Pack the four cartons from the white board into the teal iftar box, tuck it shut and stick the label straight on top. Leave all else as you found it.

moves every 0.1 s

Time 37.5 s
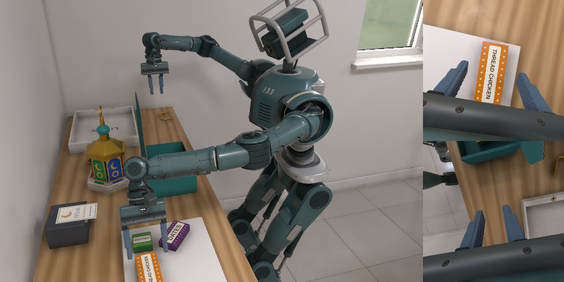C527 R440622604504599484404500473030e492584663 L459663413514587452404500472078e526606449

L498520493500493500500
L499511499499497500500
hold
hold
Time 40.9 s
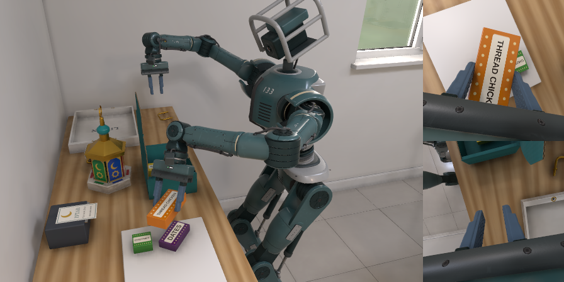C527 R440622604504599484404500473030e492584663 L468653453481586453407500538057e542599440

L510502558501519500500e496495503
L506503559501519499500
L502503559500519499500
L498503560500520500500
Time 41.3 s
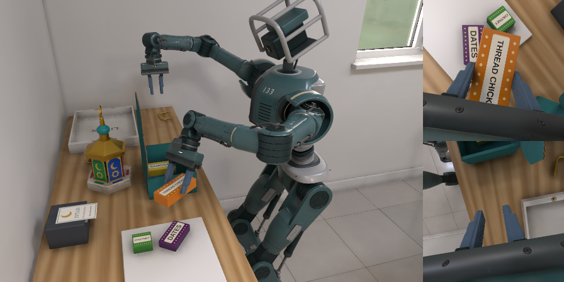C527 R440622604504599484404500473030e492584663 L471654477469586460422500562057e538598442

L495502559501519500500
L491503559501519500500e471496521
L488503559500519500500e468495526
L484503557500519500500e468497529
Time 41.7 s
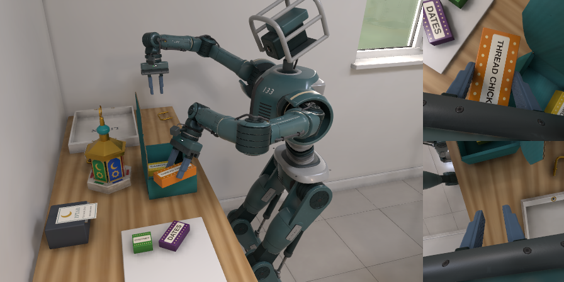C527 R440622604504599484404500473030e492584663 L467655502459586471442501582057e526597451

L481502557501519500500
L480503556500519500500
L481503553500518500500
L484502544500515500500
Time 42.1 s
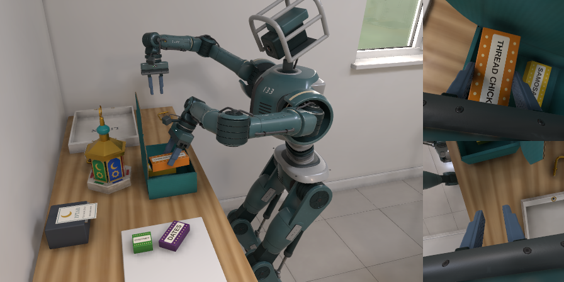C527 R440622604504599484404500473030e492584663 L459657525454587483466500594057e514597465

L488501531500511500500
L493500516501506501500
hold
hold
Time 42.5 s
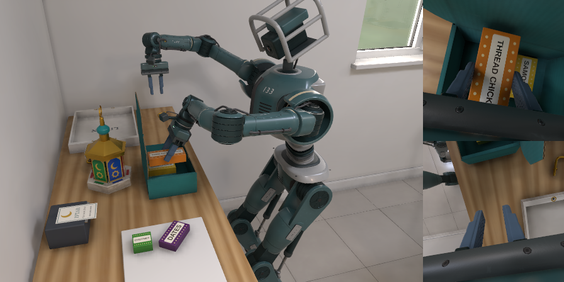C527 R440622604504599484404500473030e492584663 L457657531452587487473500596057e510598469

hold
hold
L501509500e499501502
L502520501
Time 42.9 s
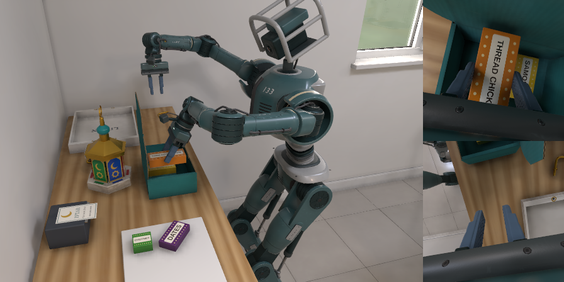C527 R440622604504599484404500473030e492584663 L457659531452587487473500596057e510598469

L502531501
L501538500500501500500
L499539499
L498534499
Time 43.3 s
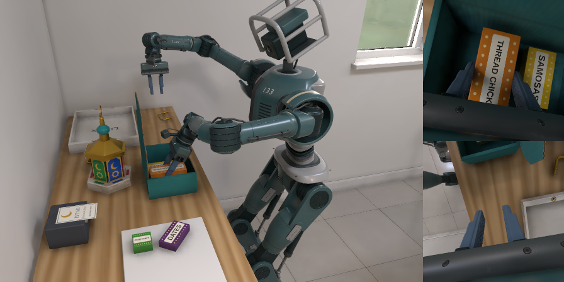C527 R440622604504599484404500473030e492584663 L457675531452587487473500596057e509606470

L499527499
L500520500e497507504
L499510500e499502502
hold
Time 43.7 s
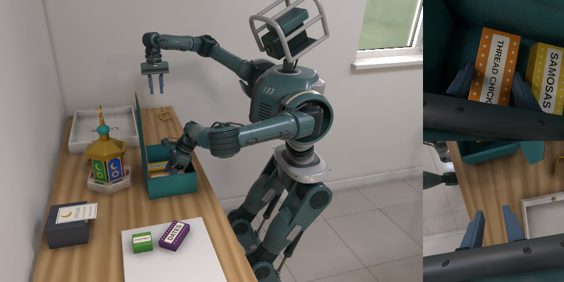C527 R441622604504599484404500473030e492584663 L457681531451586487473499596057e508610471

hold
hold
L500502500500500499517
hold
hold
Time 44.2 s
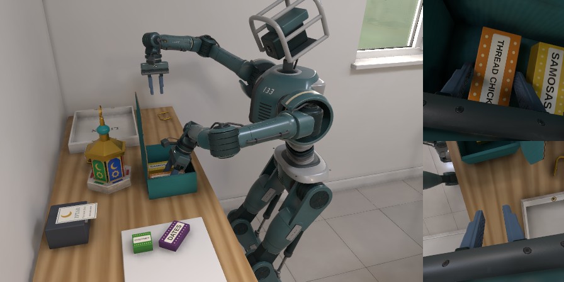C527 R440622604504599484404500473030e492584663 L457682531452587487473500596070e508611472

hold
L501493500
L500482500
L500466500
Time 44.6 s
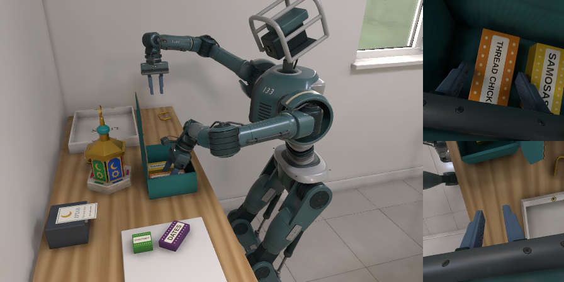C527 R440622604504599484404500473030e492584663 L457678531452587487473500596074e508609471

L500453500499500501500
L501448494
L504453484499500502500e514473484
L507465469500500503500e523480472
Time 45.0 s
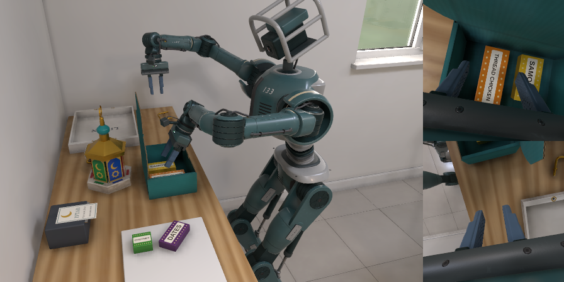C527 R440622604504599484404500473030e492584663 L458658528450586486474500596074e512598467

L511482456500500503500e531491463
L513494447499500502500e537500459
L513499444499500502500e542503460
L510502444499500502500
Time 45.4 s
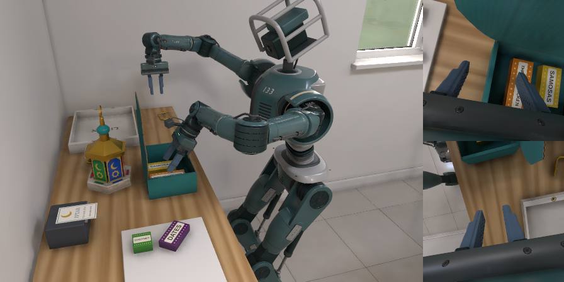C527 R440622604504599484404500473030e492584663 L462653508447584486474500597074e527597450

L506503443499501502500
L500504443499501502500
L494504444499500502500
L489506446499500502500e529506487
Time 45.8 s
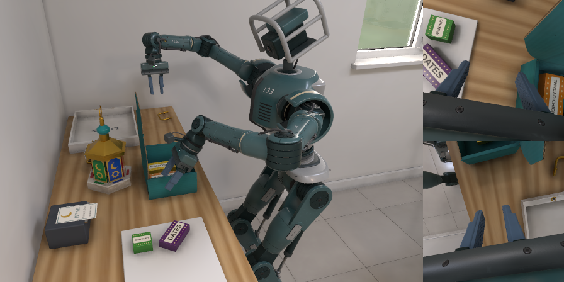C527 R441622604504599484404500473030e492584663 L462655484444581486475500597074e545601438

L484507446499500502500
L479507447499500503500
L477508449
L477511450499500502500
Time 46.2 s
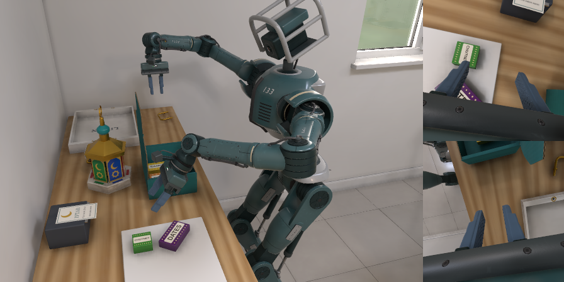C527 R440622604504599484404500473030e492584663 L454658461441579485475500597074e552604435

L478516454499501503500
L483522465499501503500
L490525480499500502500e493506502
L496520494
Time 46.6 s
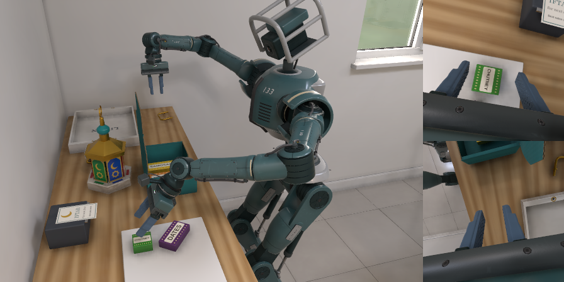C527 R440622604504599484404500473030e492584663 L446667446438577485476500597074e551607435

hold
hold
L500500500
hold
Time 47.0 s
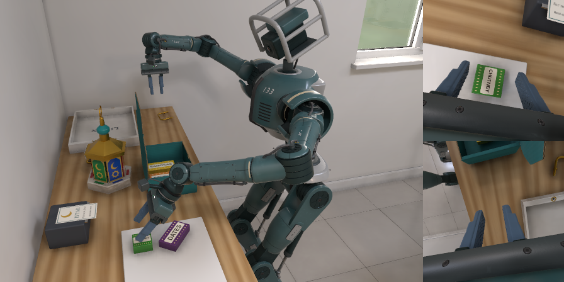C527 R440622604504599484404500473030e492584663 L446669446438577484476500597074e550608436

L501504501500500500496
L502511501
L503518501500500500496
L502522501500500501496
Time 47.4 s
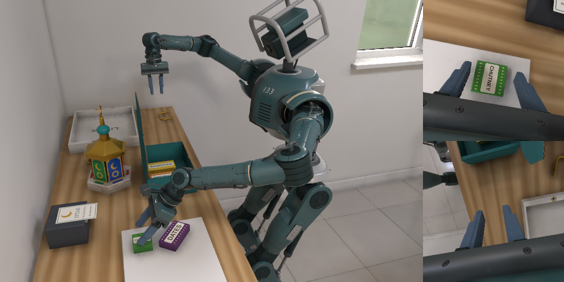C527 R440622604504599484404500473030e492584663 L447674446438577484476500597066e550609436

L502522501500500500496
L501518500500500500496
L500512500500500500496
L500506500500500500496
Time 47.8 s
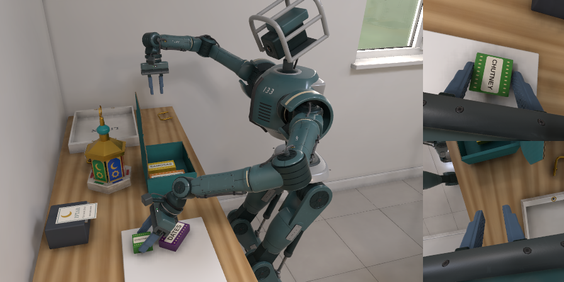C527 R440622604504599484404500473030e492584663 L447681446438577484475500597058e549612436

L500501500500500500496
L500500500500500500496
L500500500500500500496
L500500500500500500496
hold
L500500500500500500496
L500500500500500500505
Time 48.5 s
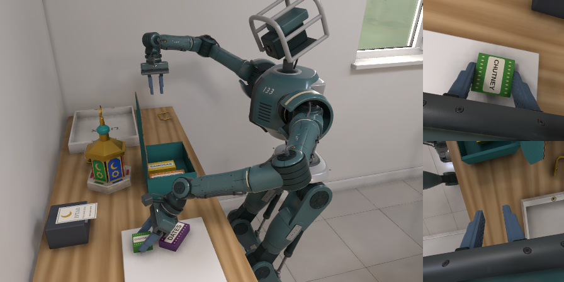C527 R440622604504599484404500473030e492584663 L447681446438577484475500597054e549612436

L500493500
L500482500
Re500500500 L501469502e506487498
L503457506500499500500e507482498
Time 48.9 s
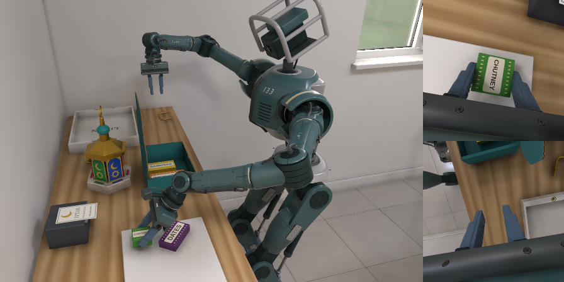C527 R440622604504599484404500473030e492584663 L447674447438577484475500597054e550610435

L508458517
L515469532
L520481544
L521487548
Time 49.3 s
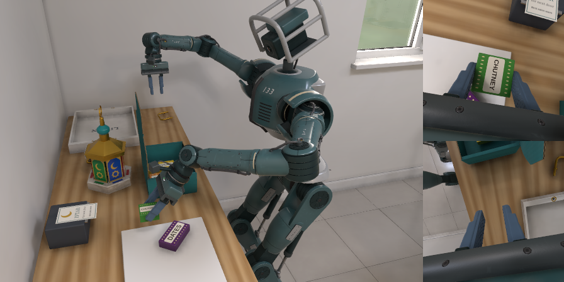C527 R440622604504599484404500473030e492584663 L453660459438577484475500597054e553605435

L521492550
L520493550
L517494552500500501500e481493507
L513495553e472490512
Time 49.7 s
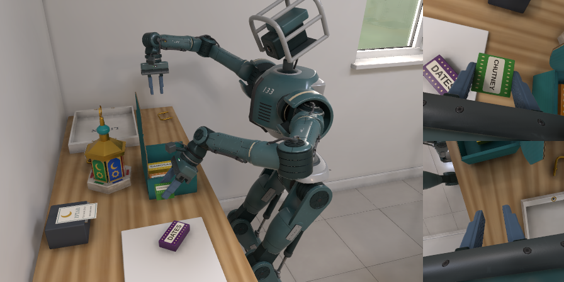C527 R440622604504599484404500473030e492584663 L462657480438576484475500597054e549604436

L508495555500499500500
L502496555
L496498554501500500500
L492500554
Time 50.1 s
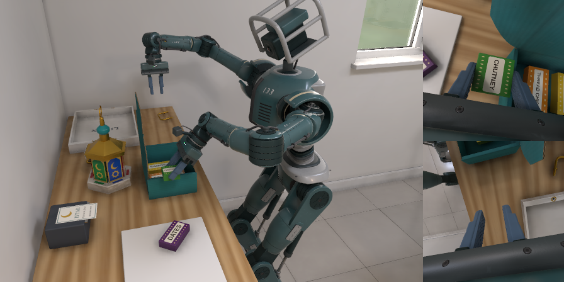C527 R440622604504599484404500473030e492584663 L464656503438577483474500597054e531601446

L488501553e455497540
L484501553e458496543
L481502551e463499544
L480502551e467503546
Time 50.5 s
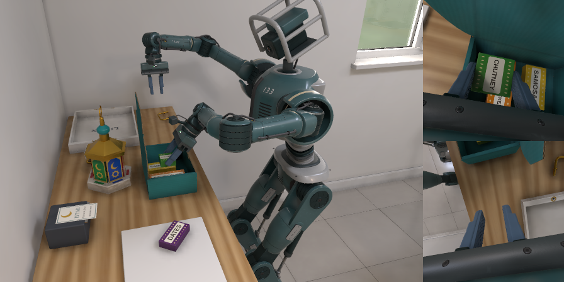C527 R440622604504599484404500473030e492584663 L458656525438577483474500596054e513600464

L480502550e472504546
L480502550e476505547
L482502544e482504542
L487501533500500501500
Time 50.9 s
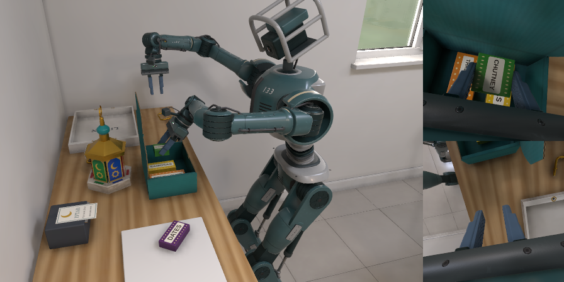C527 R440622604504599484404500473030e492584663 L450657546438577483474500596054e503602484

L492500521
L496500509
hold
hold
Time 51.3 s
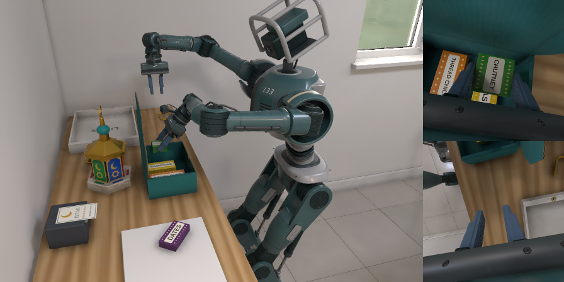C527 R440622604504599484404500473030e492584663 L447658551438576483474500596054e501603490

hold
L500510500500499500500
L500522500
L500533500500499500500
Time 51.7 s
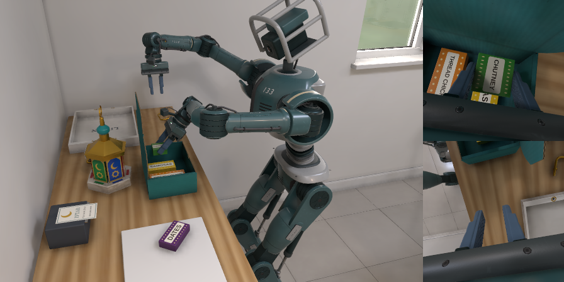C527 R440622604504599484404500473030e492584663 L447662551438577483473500596054e501605490

L500537499
L500533500
L500524500
L500512500
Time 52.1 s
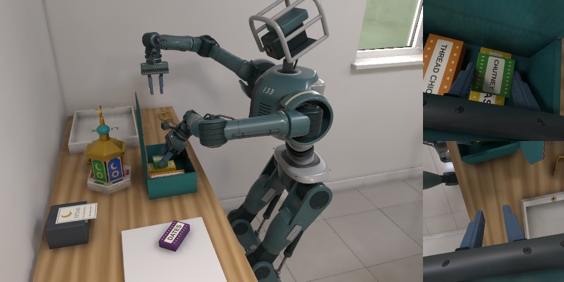C527 R440622604504599484404500473030e492584663 L447676551438577482472500596054e500613491

hold
hold
L500501500500500500521
hold
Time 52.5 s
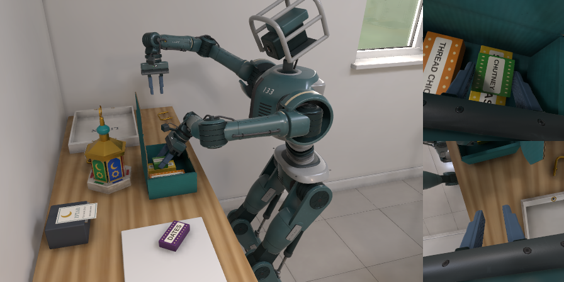C527 R440622604504599484404500473030e492584663 L447676551438577482472500596062e500614492

hold
hold
hold
hold
L500493500
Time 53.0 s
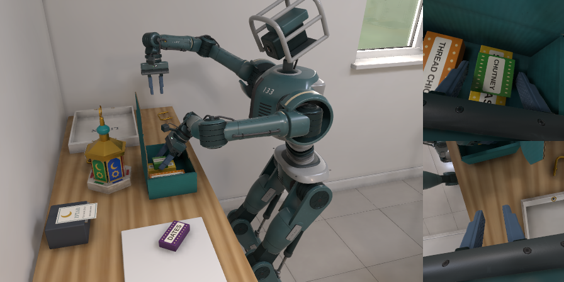C527 R440622604504599484404500473030e492584663 L447676551438576482472500596075e500614492

L500481500500499500500
Re500499500 L501467498500496500500e500479499
L502455495500492500500
L506456482500489500500
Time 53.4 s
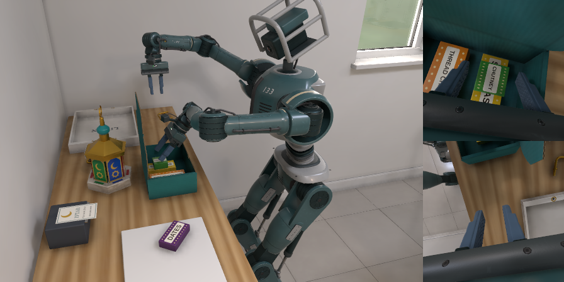C527 R440622604504599484404500473030e492584663 L448664550439576479467500594075e500606491

L512471464500487500500
L516486450500486500500
L518495444500486500500
L519499444500487500500
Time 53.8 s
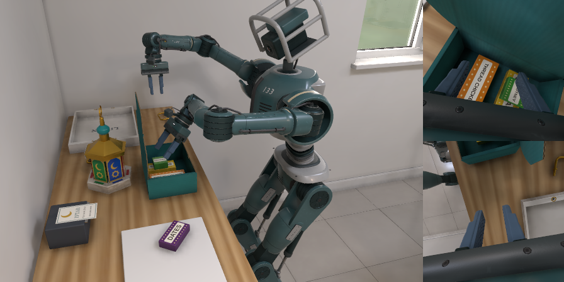C527 R440622604504599484404500473030e492584663 L454655532444576467449500586075e505602478

L519501443500487499500e521498460
L519501444500487499500e523496463
L518501444500487500500e526498463
L518501444500488500500e528501465
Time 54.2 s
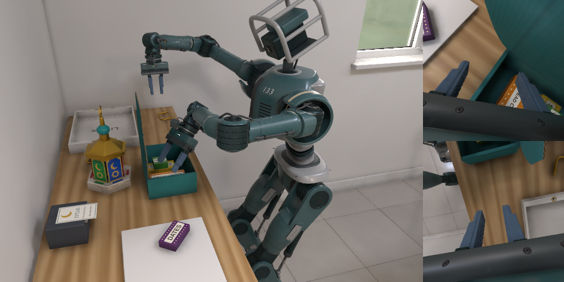C527 R440622604504599484404500473030e492584663 L462656508452577458434500575075e515601462

L517501443500488500500e531500466
L515503444500487500500
L513503443499487500500
L511504443499488499500
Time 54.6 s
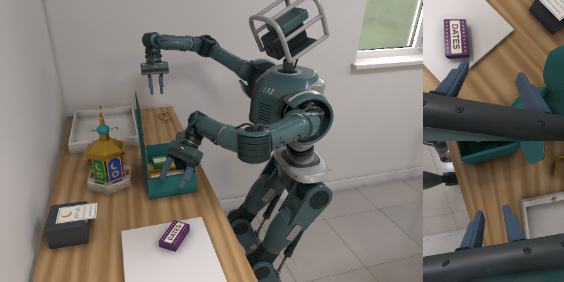C527 R440622604504599484404500473030e492584663 L468656484460577450421499562075e528602448

L509505442500487499500
L506510444500487500500
L505516446500486500500e522506487
L504522459499488500500e512506493
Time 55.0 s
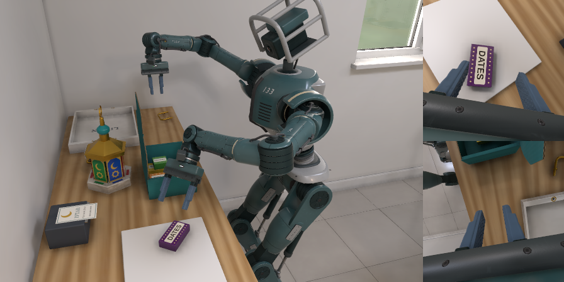C527 R440622604504599484404500473030e492584663 L470661460471577443411500545075e540605440

L502524477499490500500
L501520492500494500500
L500510499
L500502500
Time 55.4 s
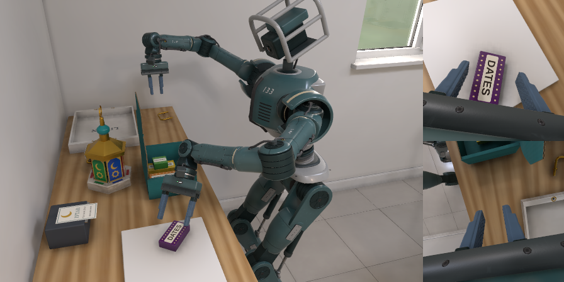C527 R440622604504599484404500473030e492584663 L471668453477577440407500536075e540608440

hold
hold
L500507500500500500496
L500515500
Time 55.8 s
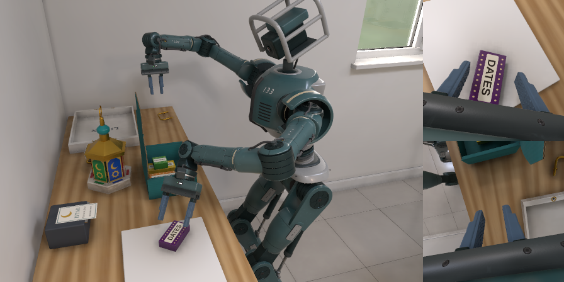C527 R440622604504599484404500473030e492584663 L471670453477577440407500536071e540608440

L500523499500501500496
L500526499
L500524500500501500496
L500517500
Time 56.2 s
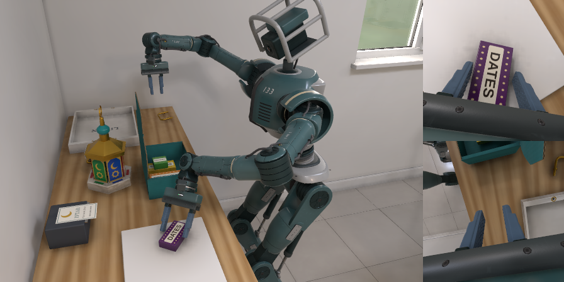C527 R440622604504599484404500473030e492584663 L471680453476577441407500538064e539612441

L500508500500500500496
L500503500
L500500500500500500496
hold
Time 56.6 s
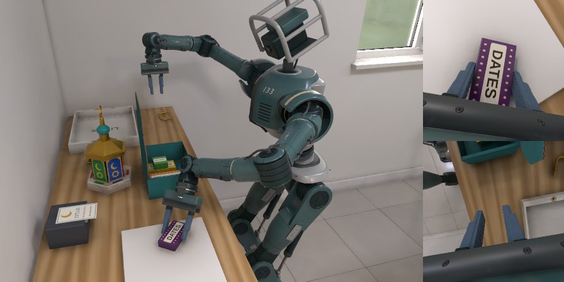C527 R440622604504599484404500473030e492584663 L471682453476577441407500537056e538613441

L500500500500500500496
hold
L500500500500500500496
hold
L500498500500500500496
L500488500500500500505
L500474501500501500500e504487497
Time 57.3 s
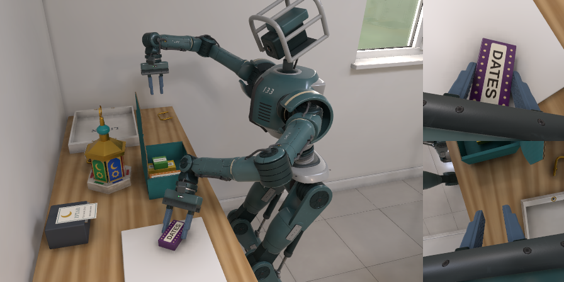C527 R440622604504599484404500473030e492584663 L471680453476577441407500537054e539613441

L500461505500506500500e510481495
L500454511500512500500e512480495
L503460527500515500500
L505470543500517500500
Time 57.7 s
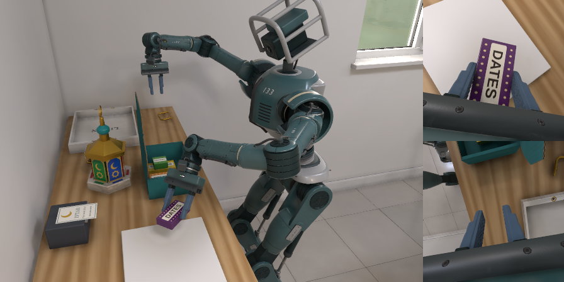C527 R440622604504599484404500473030e492584663 L472663459467577445414500551053e543605439

L504482553499517500500
L500488556500517500500
L494494556500516500500e471493518
L488496558500517500500e468493520
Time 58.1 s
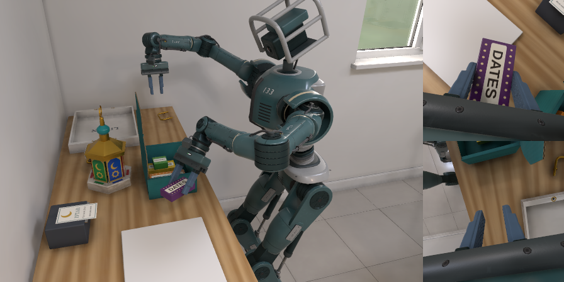C527 R440622604504599484404500473030e492584663 L472657482455576454429500571053e535602443

L483499557500517500500e466496525
L481501556501517500500e467499528
L479502555501516500500e469501528
L478502555500516500500e470500531
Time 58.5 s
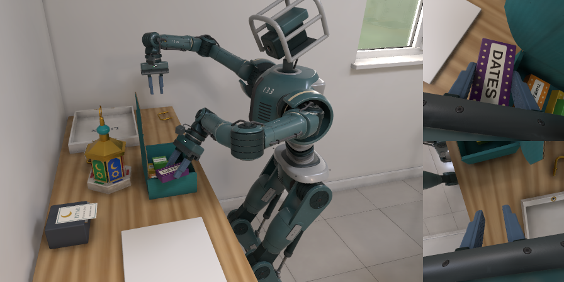C527 R440622604504599484404500473030e492584663 L465657506445577467448500586053e521601455

L478503554500516500500e473501531
L478502551500516500500e477502529
L482501542500513500500e482502525
L488501530500509501500e488502518
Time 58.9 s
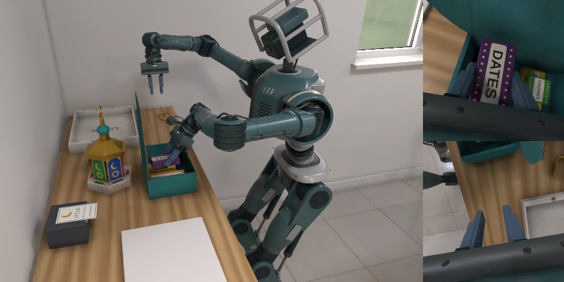C527 R440622604504599484404500473030e492584663 L456658527440577479468501595053e511602468

L494501515e494501510
L498500504
hold
L500499499
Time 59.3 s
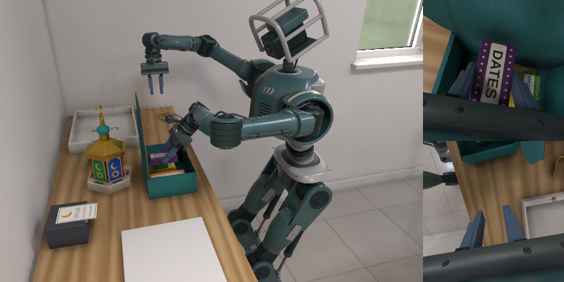C527 R440622604504599484404500473030e492584663 L454659531438576482472500596053e509602470

hold
hold
L501509500500501500500
L502520500
L502532499
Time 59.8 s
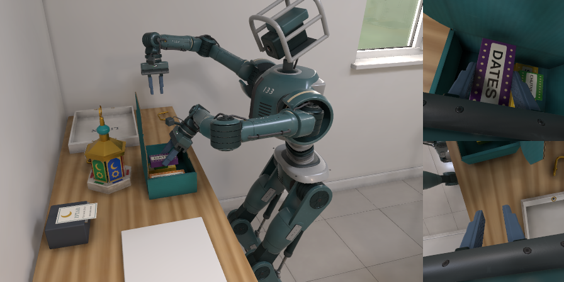C527 R440622604504599484404500473030e492584663 L455662531438576482472500596053e509605470

L501536500500501500500
L501531500
L501522500
L501511500
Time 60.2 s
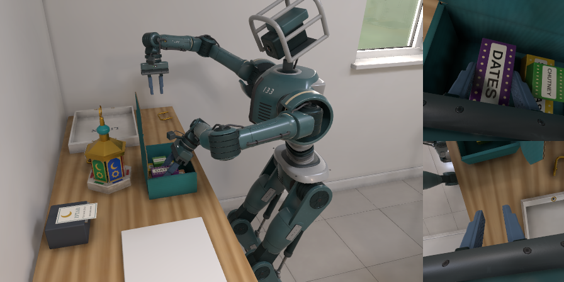C527 R440622604504599484404500473030e492584663 L455675531438577483473500596053e508612471

hold
hold
R498499489 L500502500500500499513
R495498477 L500500500
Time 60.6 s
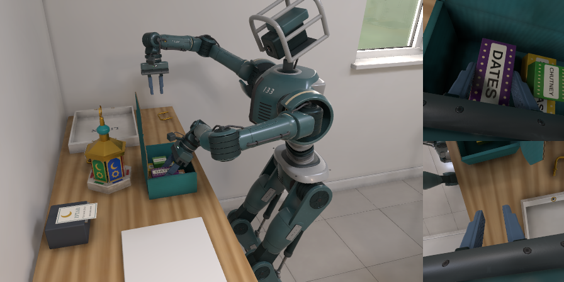C527 R440622602504599484404500473030e491584662 L455676531438576483473500596054e508612471

R489497463 L500490500e499490500
R484497456 L501475500500501500500
R478500454 L505461502499506498500
R473503458499500499500 L509455503498511496500
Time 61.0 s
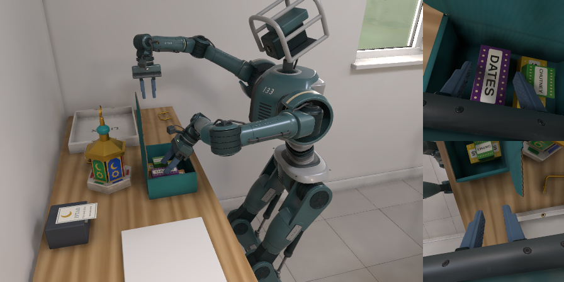C527 R433621585504599484404500473030e484582646 L456666531438577485477501597067e509606469

R475504469 L511455504497515495500
R481504480 L512459503497517494496
R490502491500500501500 L511463497497518493500e518475482
R496501497 L508467490497518493496
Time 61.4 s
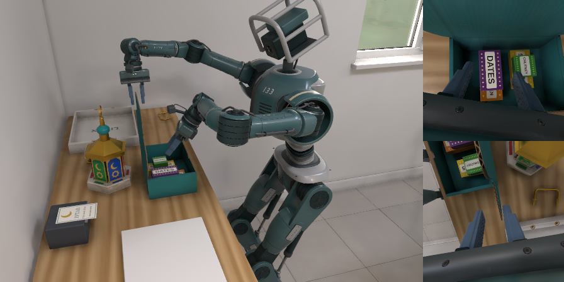C527 R425623576505598483404501473030e480583632 L461649531442582496501506600063e515595463

L504471480496518494496
L501476472496519494496
L498479466496519493496
L497481462496518493496
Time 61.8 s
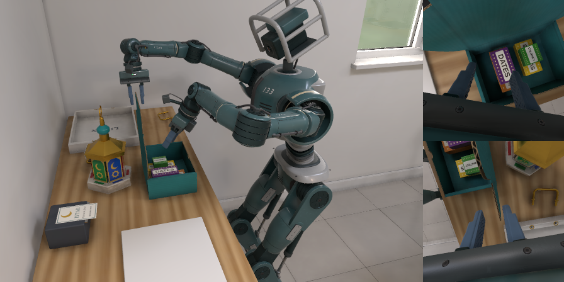C527 R425623575505599483404500473030e479583632 L462638521450587506529510595055e526591452

L497482462497518493496
L498483461497519494496
L498482461496519494496
L498482461496518493496
